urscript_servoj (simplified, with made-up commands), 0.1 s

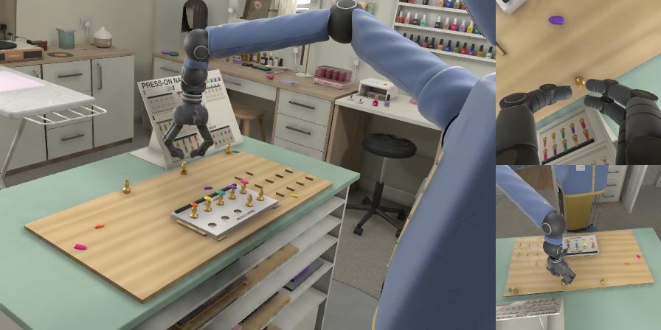R joints 112 38 -122 83 -71 20 87, 890 -342 874, 2 4 -100, 69 72 5, 19, tips 0 -21 159, 15 20 160, -15 20 160. Torso joints 571. Base. Camera 88 861 1443, 41 -83 -37, -88 -47 9
servoj([1.9516, 0.6627, -2.1380, 1.4429, -1.2355, 0.3512, 1.5204])
rq_move(223)
set_thumb([0.000, -0.021, 0.159])
set_index([0.015, 0.020, 0.160])
set_middle([-0.015, 0.020, 0.160])
set_torso([0.571])
set_base([0.000, 0.000, 0.0000])

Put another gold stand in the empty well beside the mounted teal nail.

servoj([1.9447, 0.6629, -2.1379, 1.4431, -1.2243, 0.3314, 1.5224])
rq_move(222)
set_index([0.015, 0.021, 0.160])
